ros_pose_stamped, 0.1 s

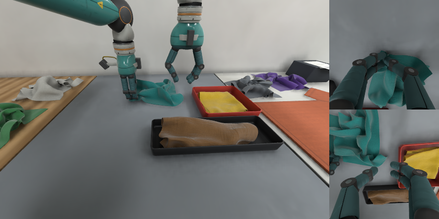R 564 -60 93, -1 0 -100, 4 -100 0, 27, tips 0 -23 145, 12 22 146, -12 22 146. L 574 117 18, 0 0 -100, 100 2 0, 0, tips 0 8 146, 12 -4 147, -12 -5 147. Base. Head 0 38. Camera 194 0 248, 79 0 -62, 0 -100 0
right_pose: {position: {x: 0.5645, y: -0.0602, z: 0.0929}, orientation: {x: -1.000, y: -0.022, z: 0.004, w: 0.001}}
right_gripper: {position: 0.0271}
right_thumb: {thumb_x: 0.0000, thumb_y: -0.0227, thumb_z: 0.1454}
right_index: {index_x: 0.0115, index_y: 0.0215, index_z: 0.1463}
right_middle: {middle_x: -0.0115, middle_y: 0.0216, middle_z: 0.1464}
left_pose: {position: {x: 0.5743, y: 0.1171, z: 0.0183}, orientation: {x: -0.698, y: -0.716, z: -0.001, w: 0.000}}
left_gripper: {position: 0.0000}
left_thumb: {thumb_x: 0.0000, thumb_y: 0.0076, thumb_z: 0.1458}
left_index: {index_x: 0.0115, index_y: -0.0042, index_z: 0.1470}
left_middle: {middle_x: -0.0115, middle_y: -0.0046, middle_z: 0.1470}
base: {forward: 0.0000, left: 0.0000, turn_left: 0.000}
head: {pan: 0.001, tilt: 0.663}

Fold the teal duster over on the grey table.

right_pose: {position: {x: 0.5625, y: -0.0522, z: 0.0929}, orientation: {x: -1.000, y: -0.009, z: 0.004, w: 0.001}}
right_gripper: {position: 0.0277}
right_thumb: {thumb_x: 0.0000, thumb_y: -0.0224, thumb_z: 0.1455}
right_index: {index_x: 0.0115, index_y: 0.0219, index_z: 0.1464}
right_middle: {middle_x: -0.0115, middle_y: 0.0219, middle_z: 0.1465}
left_pose: {position: {x: 0.5693, y: 0.1270, z: 0.0243}, orientation: {x: -0.698, y: -0.716, z: 0.000, w: 0.001}}
left_gripper: {position: 0.0003}
left_thumb: {thumb_x: 0.0000, thumb_y: -0.0100, thumb_z: 0.1372}
left_index: {index_x: 0.0115, index_y: 0.0094, index_z: 0.1405}
left_middle: {middle_x: -0.0115, middle_y: 0.0088, middle_z: 0.1405}
base: {forward: -0.0001, left: 0.0001, turn_left: 0.000}
